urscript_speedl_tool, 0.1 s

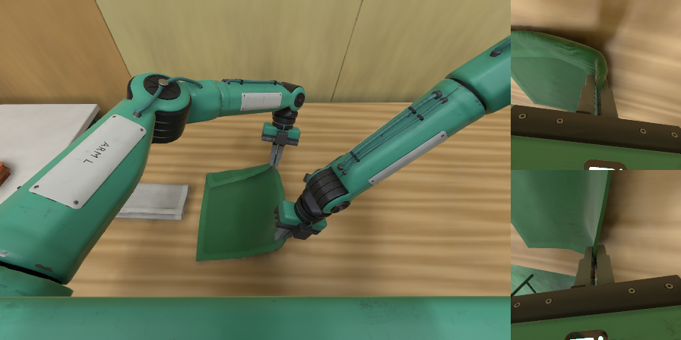R 66 570 222, -40 91 -10, 92 40 -1, 4. L 61 565 471, -16 90 -42, 99 14 -8, 4. Base. Head 0 52. Camera 1434, 0 79 61, 100 0 0

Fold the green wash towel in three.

speedl(in_tool([0.001, 0.087, 0.033, 0.10, -0.01, 0.00]), a=5) # right
rq_move(240) # right
speedl(in_tool([0.031, 0.076, 0.058, 0.03, 0.13, 0.02]), a=5) # left
rq_move(255) # left
set_base([0.000, 0.000, 0.00])
set_head([0.00, 0.00])
